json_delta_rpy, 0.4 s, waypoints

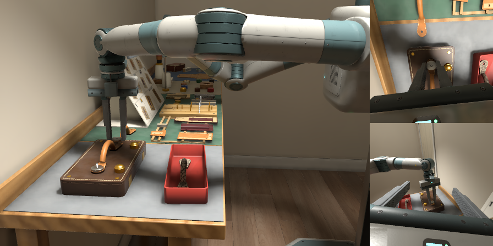R 711 -16 282, 24 97 -7, 93 -25 -26, 128. L 754 223 68, 0 0 -100, -99 -13 0, 28. Base. Camera 456 1162 398, 11 -95 -29, -99 -11 0

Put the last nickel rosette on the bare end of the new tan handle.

{"right": {"position": {"x": -0.1, "y": 0.1, "z": 0.1}}, "left": {"position": {"x": -0.3, "y": 0.4, "z": -11.6}, "grip": 0.00}, "base": {"forward": 0.1, "left": 0.0, "turn_left": 0.0}}
